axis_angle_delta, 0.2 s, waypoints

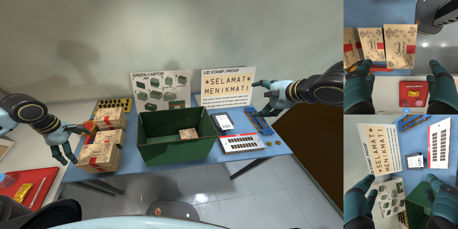R 497 -298 372, 64 4 -77, -76 -4 -64, 104, tips 18 -60 131, 19 60 131, -19 60 131, -19 -60 131. L 305 419 230, 0 0 -100, -98 -21 0, 112, tips 18 66 131, 19 -66 131, -19 -66 131, -19 66 131. Base. Head 6 49. Camera 130 8 670, 66 6 -75, 10 -100 0

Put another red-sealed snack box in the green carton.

right position: 0.0 0.0 0.0; gripper: 10.4; index: 0.0 0.0 0.1; middle: 0.0 0.0 0.1; ring: 0.0 0.0 0.0
left position: 0.0 0.0 -2.5; index: 0.0 0.0 0.0; middle: 0.0 0.0 0.0; ring: 0.0 0.0 0.0
base: 0.0 0.0 0.0
head: 0.1 0.0
